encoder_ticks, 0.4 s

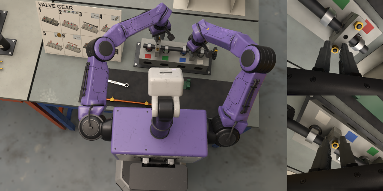R joints 139 16 23 103 128 56 160, 502 -177 156, 0 0 -100, -65 76 0, 21. L joints 109 2 57 63 98 86 -130, 576 -3 156, 0 0 -100, -42 91 0, 21. Torso joints 811. Base. Camera -152 51 1448, 31 1 -95, 3 -100 0
3634,2231,2311,3218,3505,2688,3866,21,3285,2067,2695,2761,3167,3023,571,21,811,0,0,2048

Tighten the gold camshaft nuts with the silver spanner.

3666,2257,2328,3233,3499,2722,3798,21,3324,2080,2696,2792,3166,3045,636,21,812,0,0,2048
